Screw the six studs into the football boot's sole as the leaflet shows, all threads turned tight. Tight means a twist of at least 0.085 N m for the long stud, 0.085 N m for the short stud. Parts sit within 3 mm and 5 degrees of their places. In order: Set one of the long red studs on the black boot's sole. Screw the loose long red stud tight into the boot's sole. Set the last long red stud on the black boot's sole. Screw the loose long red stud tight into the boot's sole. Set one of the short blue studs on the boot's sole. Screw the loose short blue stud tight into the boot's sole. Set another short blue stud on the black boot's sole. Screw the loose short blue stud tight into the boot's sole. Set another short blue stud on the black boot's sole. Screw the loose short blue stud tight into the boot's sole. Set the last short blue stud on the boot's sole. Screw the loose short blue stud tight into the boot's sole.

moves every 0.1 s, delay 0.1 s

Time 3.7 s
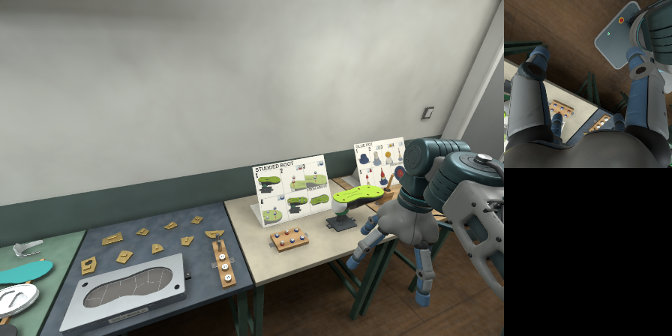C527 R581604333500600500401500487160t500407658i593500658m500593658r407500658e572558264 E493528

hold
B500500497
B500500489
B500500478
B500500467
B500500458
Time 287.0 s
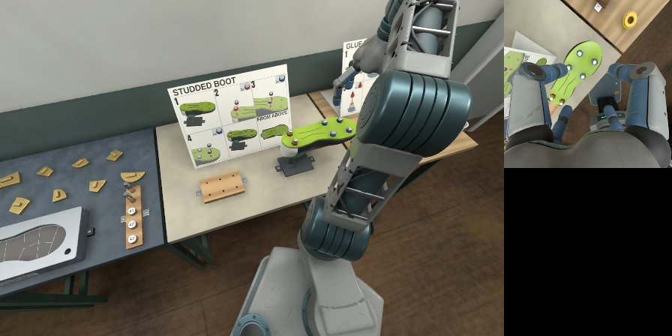C557 R572591362501600501524501403099t500441657i559500657m500559657r441500657e549547297 E525557

R497490480499493501500
R498494488499495501500
hold
R500500499
hold
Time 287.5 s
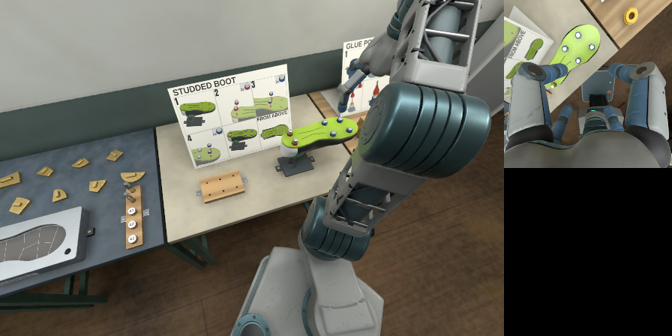C557 R571588356500600500531500405099t500441657i559500657m500559657r441500657e548546292 E525557

hold
hold
hold
hold
hold
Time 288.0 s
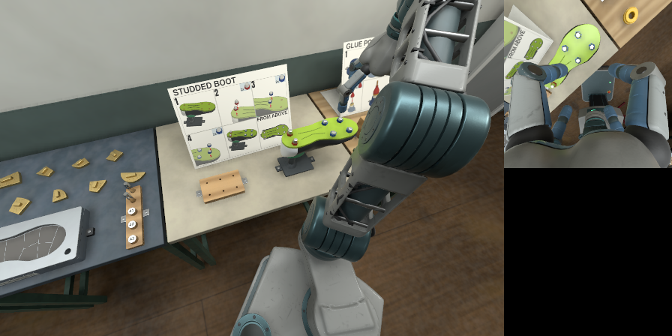C557 R571589356500600500531500405099t500441657i559500657m500559657r441500657e548546292 E525557

hold
hold
hold
hold
hold
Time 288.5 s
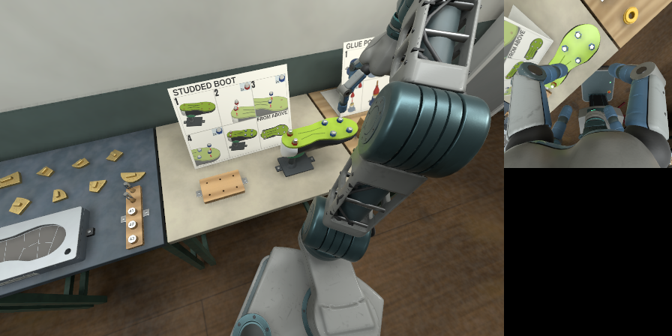C557 R571589356500600500531500405099t500441657i559500657m500559657r441500657e548546292 E525557

done
